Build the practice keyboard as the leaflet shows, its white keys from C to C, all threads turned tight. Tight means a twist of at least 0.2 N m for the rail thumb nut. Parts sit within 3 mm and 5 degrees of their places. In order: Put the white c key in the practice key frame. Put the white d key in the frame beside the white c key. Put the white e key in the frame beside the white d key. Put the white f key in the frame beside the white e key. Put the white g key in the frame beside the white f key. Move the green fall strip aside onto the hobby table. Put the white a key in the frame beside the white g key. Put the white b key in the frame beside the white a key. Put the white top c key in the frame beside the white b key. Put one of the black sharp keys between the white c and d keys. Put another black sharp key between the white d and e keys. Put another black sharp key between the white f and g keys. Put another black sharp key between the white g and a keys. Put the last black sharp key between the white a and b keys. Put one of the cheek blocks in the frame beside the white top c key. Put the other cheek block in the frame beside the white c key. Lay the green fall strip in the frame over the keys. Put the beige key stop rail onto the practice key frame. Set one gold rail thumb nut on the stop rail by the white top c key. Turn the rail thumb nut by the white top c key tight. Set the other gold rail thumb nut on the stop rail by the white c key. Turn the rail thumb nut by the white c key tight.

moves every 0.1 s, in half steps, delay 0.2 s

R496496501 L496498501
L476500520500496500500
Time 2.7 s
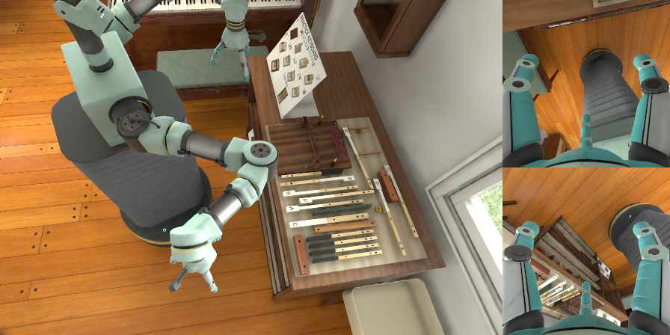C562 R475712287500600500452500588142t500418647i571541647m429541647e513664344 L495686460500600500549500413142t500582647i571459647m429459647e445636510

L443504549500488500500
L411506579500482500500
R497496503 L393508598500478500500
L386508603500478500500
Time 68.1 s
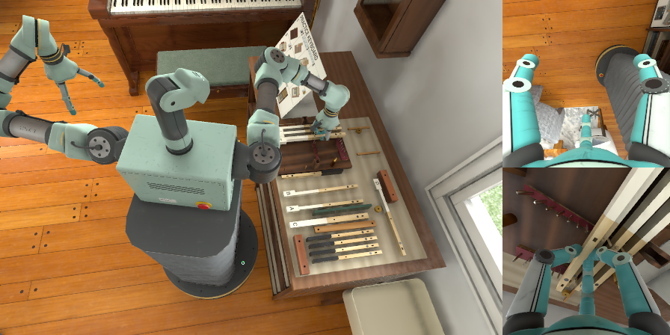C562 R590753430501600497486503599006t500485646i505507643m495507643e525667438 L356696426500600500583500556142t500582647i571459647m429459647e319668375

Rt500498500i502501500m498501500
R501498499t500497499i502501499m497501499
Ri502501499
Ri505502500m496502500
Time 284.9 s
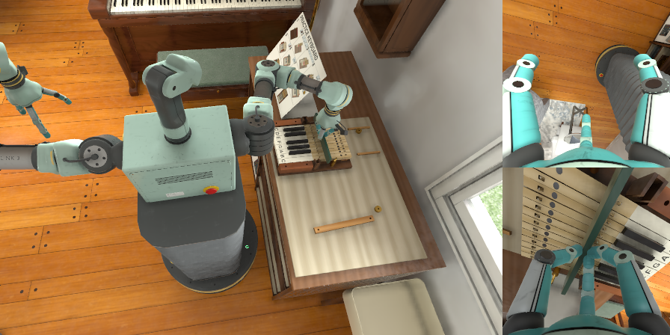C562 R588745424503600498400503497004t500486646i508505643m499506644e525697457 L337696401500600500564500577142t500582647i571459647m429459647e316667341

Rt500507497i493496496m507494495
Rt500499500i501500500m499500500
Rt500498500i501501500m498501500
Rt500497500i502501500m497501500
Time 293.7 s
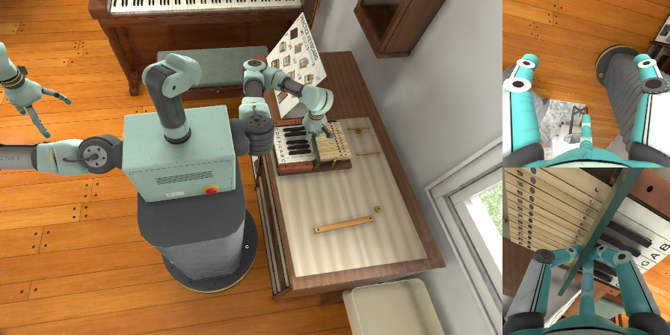C562 R576743422513599507401513495004t500485645i507505643m497505645e513697458 L337696401500600500564500577142t500582647i571459647m429459647e316667341

R501504490494498501500
R501504490496496500500
R498504489497496502500
R498504489497496502500
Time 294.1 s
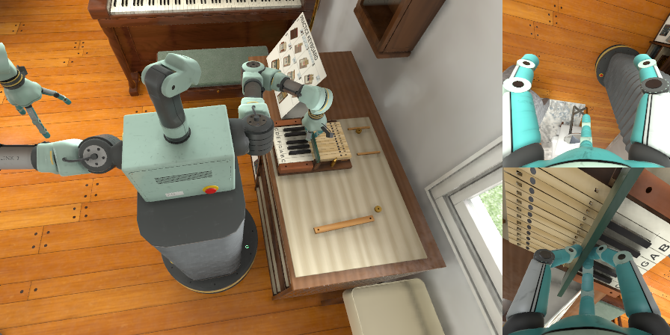C562 R576743422513599504401513494004t500485645i507505643m497505645e512698457 L337696401501600500564500577142t500582647i571459647m429459647e316667341

R498504489497496502500
R498504489497496502500
R498504489498496504500
R502504492495498508500
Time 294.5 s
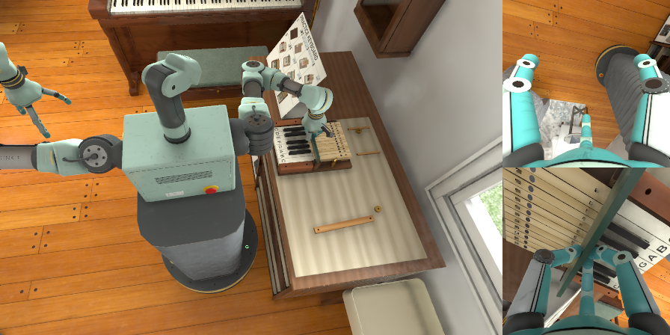C562 R576744422513599504401513492004t500485645i507505643m497505645e512698457 L337696401500600500564500577142t500582647i571459647m429459647e316667341

R506506494496500512500
R507510496494502513500
R506516499496502512500
R505520501496502509500
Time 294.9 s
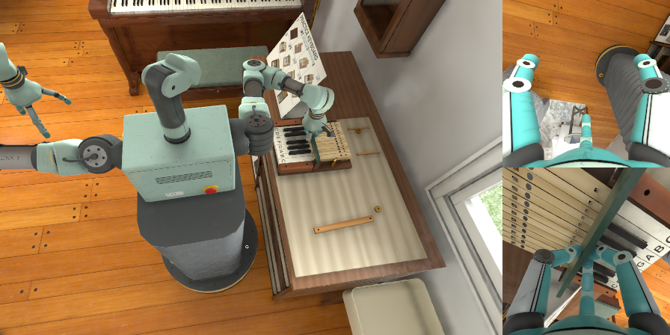C562 R576744422509600503401510490004t500485645i507505643m497505645e513697458 L337696401501600500564500577142t500582647i571459647m429459647e316667341

R505520501497502507500
hold
R503514501
R503514501
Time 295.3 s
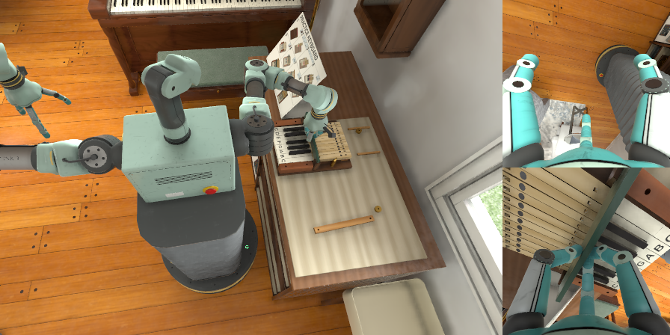C562 R576745422505600501400505492004t500485645i507505643m497505644e515696458 L337696401501600500564500577142t500582647i571459647m429459647e316667341

R503514501499500503500
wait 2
R503512501498500501500
R503508501496500498500
R503506498495502496500
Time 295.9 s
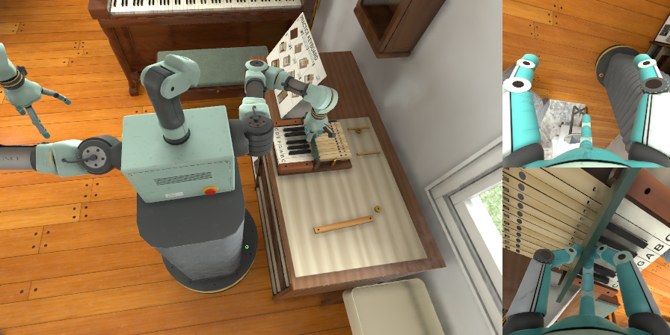C562 R576745422505600501400505492004t500486645i507505643m498505644e515696458 L337696401501600500564500577142t500582647i571459647m429459647e316667342

R503502498495502496500
R502500496495502496500
R502498496493500497500
R502498496495500496500
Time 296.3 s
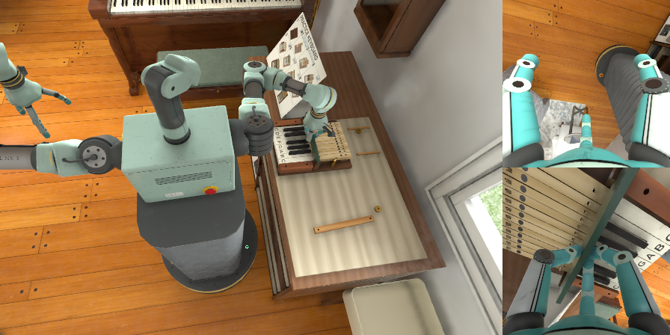C562 R576745422507600498400507493004t500486645i507505643m498506644e514698457 L337696401500600500564500577142t500582647i571459647m429459647e316667342

hold
hold
hold
hold
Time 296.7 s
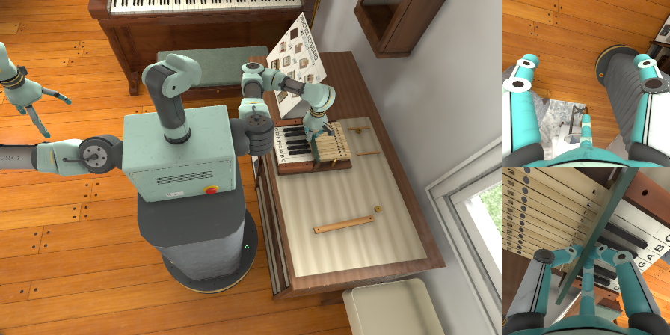C562 R576745422508600496401508493004t500486645i507505643m497506645e512699457 L337696401500600500564500577142t500582647i571459647m429459647e316667341

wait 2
R502496496497500499500
R502494496496502498500
R502492496493502497500e485516495
R502490496492502495500
R501488495492500495500
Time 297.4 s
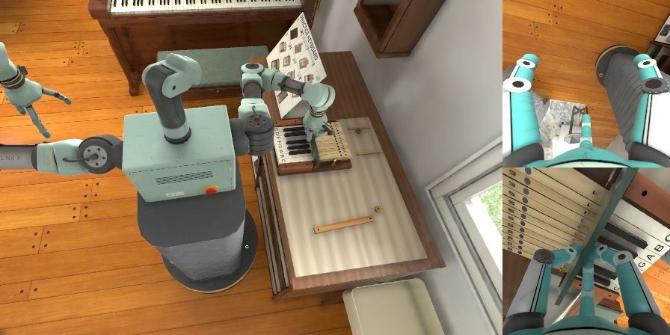C562 R576745422509599495401509493004t500485645i507505643m497505645e511699457 L337696401500600500564500577142t500582647i571459647m429459647e316667341

R501488495494500494500
hold
hold
hold
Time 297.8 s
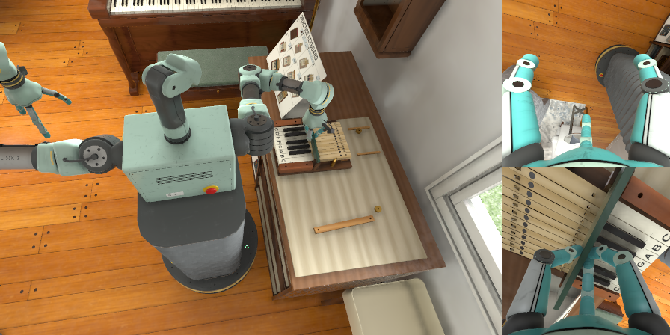C562 R576744422511599492401511493004t500485645i507505643m497505645e510701456 L337696401500600500564500577142t500582647i571459647m429459647e316667341

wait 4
R504498495503500501500
R504500495507500503500
R504502495509500504500
R503502493512498504500
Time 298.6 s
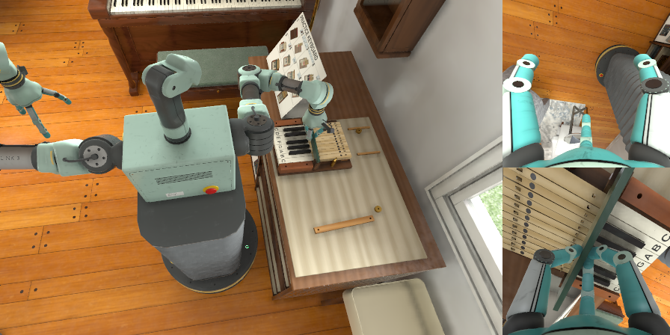C562 R576743422511599493401511493004t500485645i507505643m497505645e509701456 L337696401500600500564500577142t500582647i571459647m429459647e316667341

R503504493513498506500
R503502493513498506500
R504504495
hold
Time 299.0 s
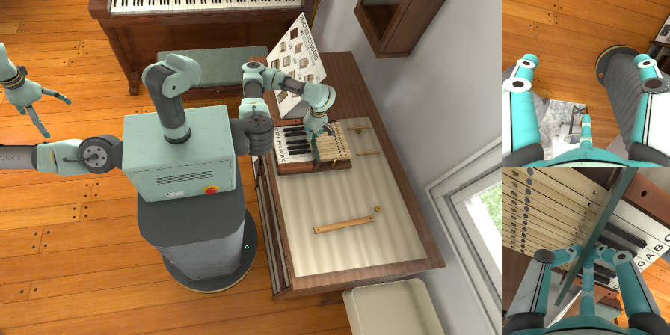C562 R576744422509600499401509493004t500485645i507505643m497505645e512699457 L337696401500600500564500577142t500582647i571459647m429459647e316667341

R504504495
hold
R502502496
R501502495
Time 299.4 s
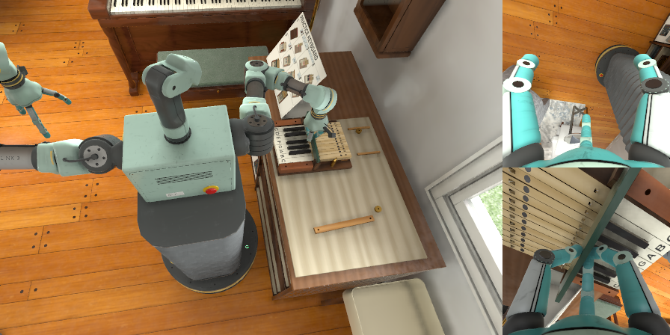C562 R576745422507600502401507493004t500485645i507505643m497505645e515697457 L337696401500600500564500577142t500582647i571459647m429459647e316667341

R500502496500498500500
hold
hold
hold
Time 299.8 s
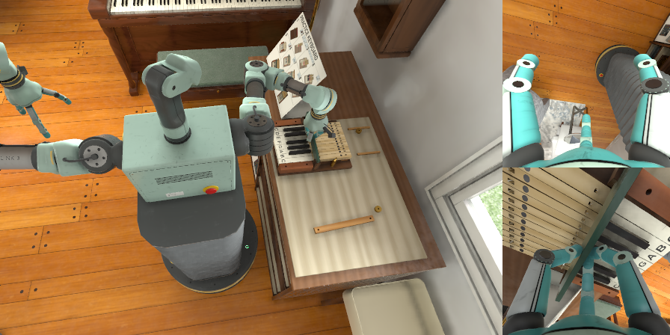C562 R576745422507600502401508492004t500485645i507505643m497505645e515697457 L337696401500600500564500577142t500582647i571459647m429459647e316667341

hold
R500500496500498500500
hold
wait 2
R500498496500498500500
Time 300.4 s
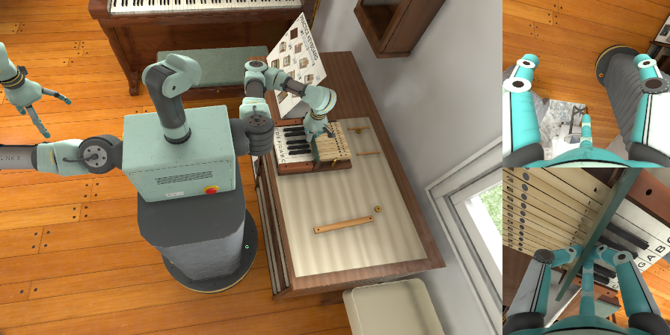C562 R576745422507600502401508491004t500485645i507505643m497505645e514697457 L337696401500600500564500577142t500582647i571459647m429459647e316667341

hold
hold
R501500495
hold
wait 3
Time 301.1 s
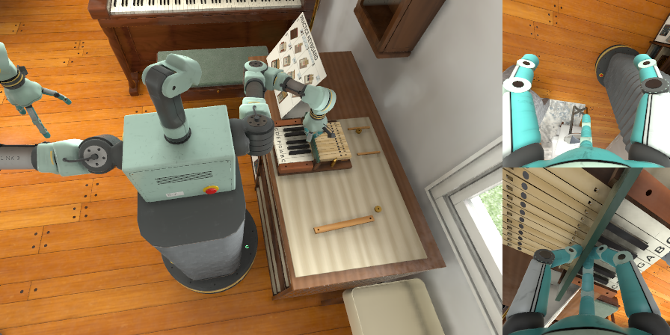C562 R576745422508600502401508490004t500485645i507505643m497505645e514697457 L337696401500600500564500577142t500582647i571459647m429459647e316667341

hold
R502502496
hold
R502504496
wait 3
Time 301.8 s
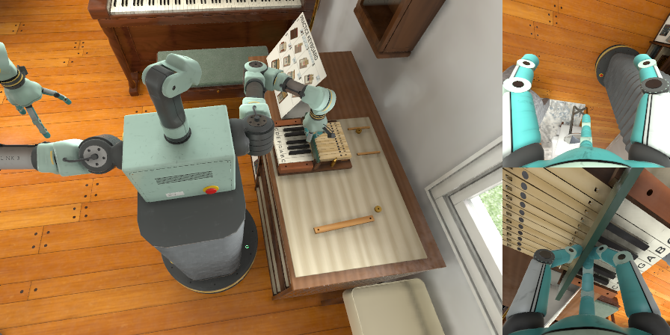C562 R576746422508600502401508490004t500485645i507505643m497505645e514698457 L337696401500600500564500577142t500582647i571459647m429459647e316667341

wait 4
R503502498499502503500
R503506498
R504510500
R504510500499502503500
hold
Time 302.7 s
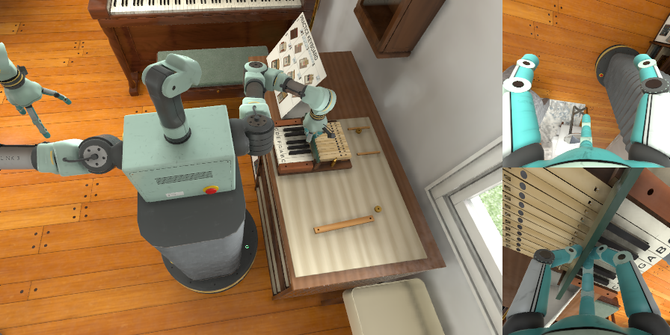C562 R576746422507600502401507491004t500485645i507505643m497505645e514698457 L337696401500600500564500577142t500582647i571459647m429459647e316667341

R504504500
hold
hold
hold
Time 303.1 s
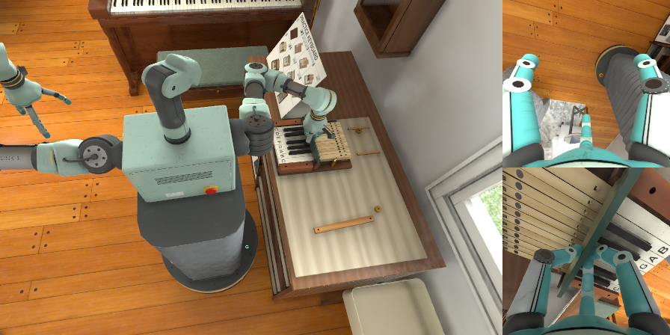C562 R576747422506600501401506492004t500485645i507505643m497505645e514699457 L337696401501600500564500577142t500582647i571459647m429459647e316667341

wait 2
Rt500513494i487492491m514489489
Rt500499500i499500500m501500500
Rt500499500i501501500m499501500
Rt500498500i502501500m498501500
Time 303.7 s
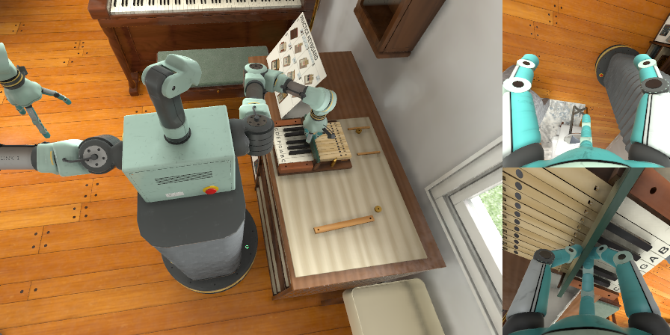C562 R576748422506600501401506492005t500485646i507505643m497506645e514699457 L337696401500600500564500577142t500582647i571459647m429459647e316667341

Rt500497499i502501499m497501499
Rt500495500i504502501m492503500
Ri506502502m487504501
Rt500499501i506502502m488503501
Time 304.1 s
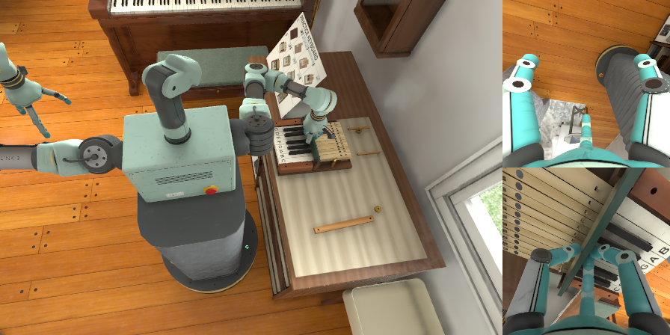C562 R576748422506600501401506492012t500481645i510507643m494508645e514699457 L337696401500600500564500577142t500582647i571459647m429459647e316667341

Ri505502502m493501501
hold
Ri502501501
hold
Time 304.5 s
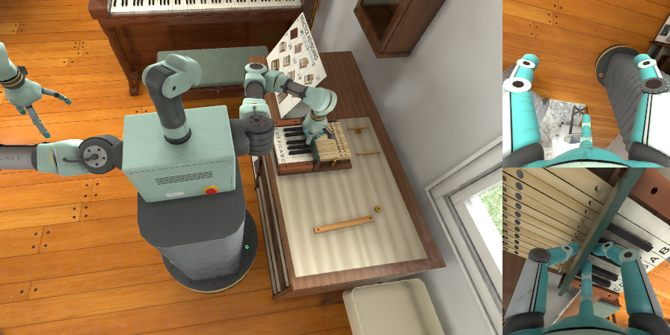C562 R576748422506600501401506492025t500479646i517510646m482511646e514699457 L337696401500600500564500577142t500582647i571459647m429459647e316667341

hold
R509462483501506502500t500491500i508504500m492504500
R519432465501514502500t500490500i509505500
R537428433501532502500
R550450405499548503500
R557476382499560503500
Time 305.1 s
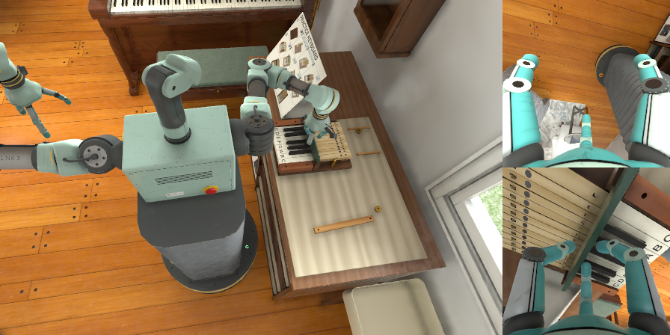C562 R578740418506600502400506498043t500470646i525515646m475514646e521691459 L337696401501600500564500577142t500582647i571459647m429459647e316667341

R558490372499564503500
R554498365499564503500
R547500362499564503500
R541502359499564503500
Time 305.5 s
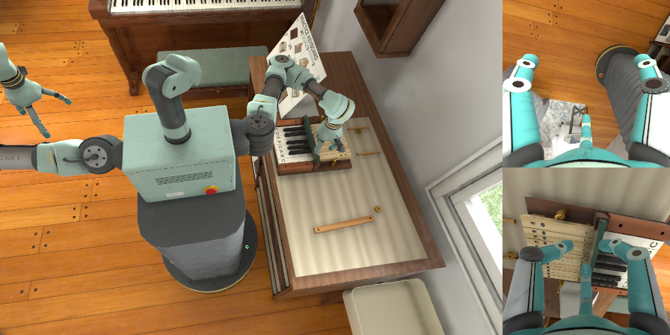C562 R587738400504600500405504530045t500469646i526515646m474515646e543689454 L337696401500600500564500577142t500582647i571459647m429459647e316667341

R536506359499564503500e637518417
R535514360499562503500
R536522362501562502500
R537528363501562502500
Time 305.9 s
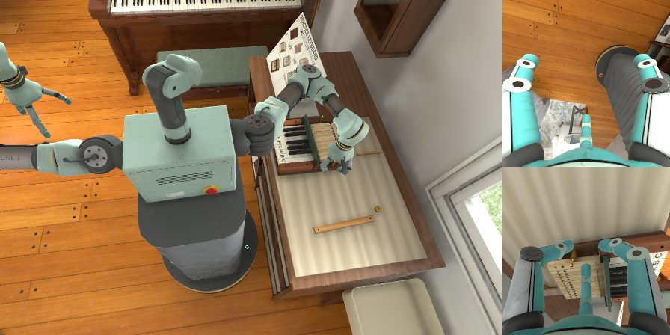C562 R593739378502600499420502560045t500469646i526515646m474515646e566690442 L337696401500600500564500577142t500582647i571459647m429459647e316667341

R537530363501562502500
R539532364500562500500
R540532366500562500500
R539530376500558500500
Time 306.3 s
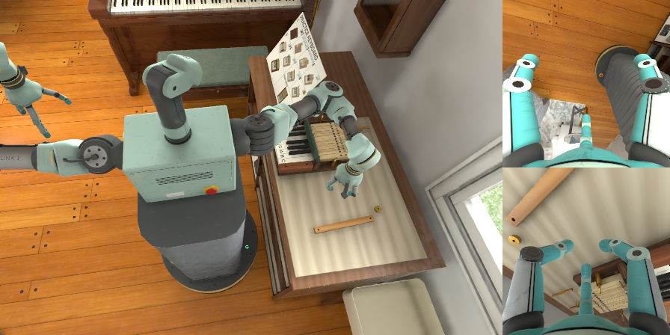C562 R597743359501600499441501581045t500469646i526515646m474515646e579693429 L337696401500600500564500577142t500582647i571459647m429459647e316667341

R536526389500552500500
R528520415500540500500e543496420
R521512438500528500500e528498446
R512506465500516500500
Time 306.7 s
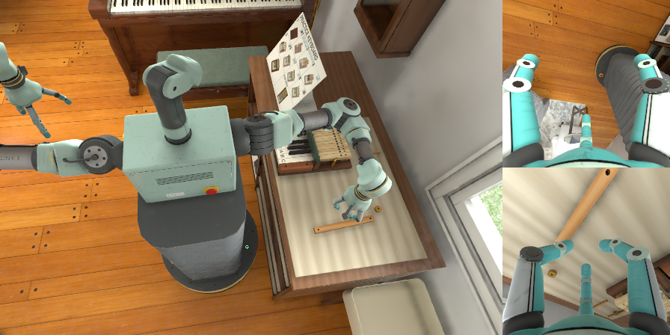C562 R603748341500600500469500595045t500469646i526515646m474515646e592694411 L337696401500600500564500577142t500582647i571459647m429459647e316667341

hold
hold
hold
hold
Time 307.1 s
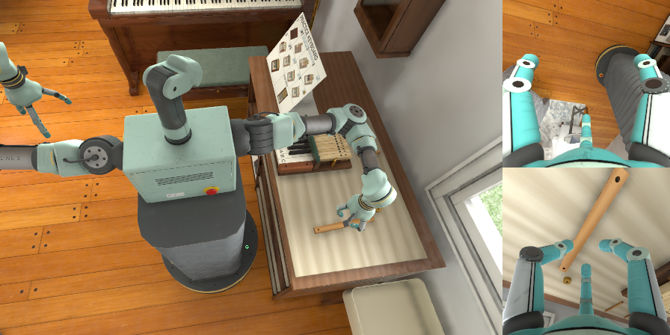C562 R605749335500600500478500598045t500469646i526515646m474515646e595693404 L337696401500600500564500577142t500582647i571459647m429459647e316667342

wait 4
R498500497
hold
hold
R499498498
hold
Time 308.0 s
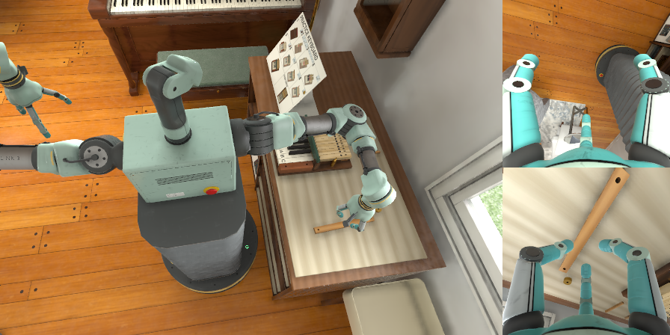C562 R605750335500600500478500597045t500469646i526515646m474515646e595693403 L337696401500600500564500577142t500582647i571459647m429459647e316667342

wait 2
R500534500
R500568500
R500584500
R502576499
R502558499
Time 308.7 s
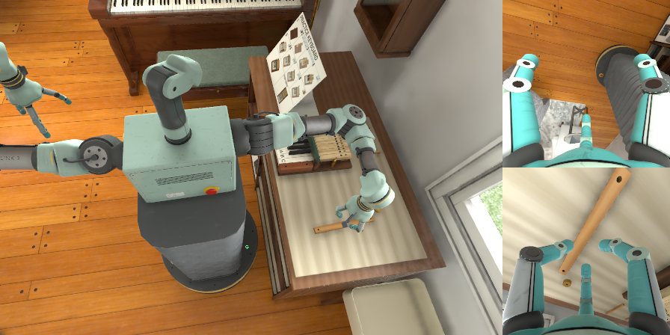C562 R605753335500600500478500597045t500469646i526515646m474515646e595695404 L337696401500600500564500577142t500582647i571459647m429459647e316667342

R499542498
R499526498e491524501
Re494516501
hold
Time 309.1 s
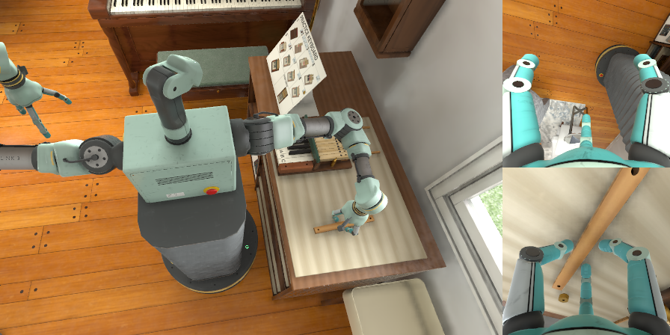C562 R605764335500600500478500597045t500469646i526515646m474515646e594699403 L337696401500600500564500577142t500582647i571459647m429459647e316667342

hold
hold
Rt500508500i493496500m507496500
Rt500511500i490494500m510495500
Rt500511500i490494500m510494500
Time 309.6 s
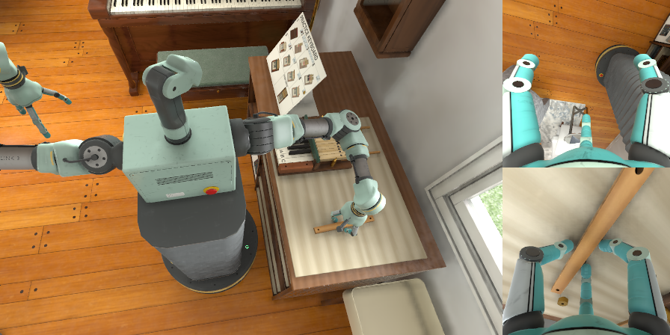C562 R605766335500600500478500597045t500469646i526516646m474515646e593701403 L337696401500600500564500577142t500582647i571459647m429459647e316667342

Rt500500499i498498500m503498500
Rt500509495i488492493m513491493
Rt500520489i476485484m525485484
Rt500527485i471482478m530482478
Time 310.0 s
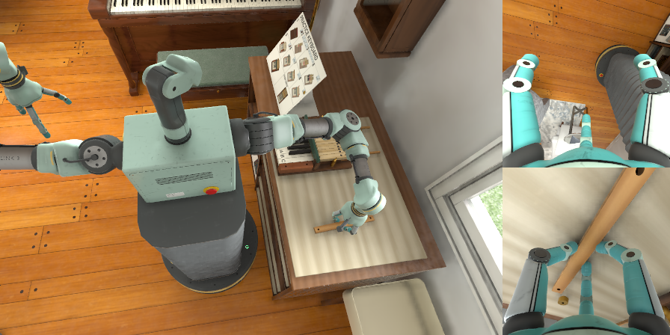C562 R605765335500600500478500598034t500476647i520513647m478513648e593701403 L337696401500600500564500577142t500582647i571459647m429459647e316667342

Rt500527485i481483485m520483485
R500494500t500528485i485483487m515483487
R500488500i486482488m514483488
R500464500m514482488
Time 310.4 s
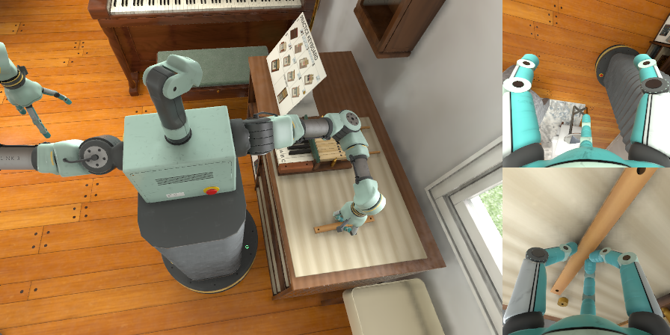C562 R605766335500600500478500597016t500477646i506511640m494511640e593701403 L337696401500600500564500577142t500582647i571459647m429459647e316667342

R501432497
R501402497
R501386497
R499380498i487481486m513481486
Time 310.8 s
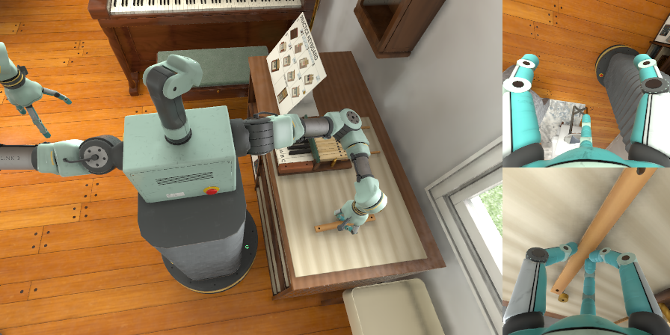C562 R605760335500600500478500597016t500477646i505511641m494511641e594697404 L337696401500600500564500577142t500582647i571459647m429459647e316667342

R499376498
R499396498
R501432497i488480487m512480487
R501466497
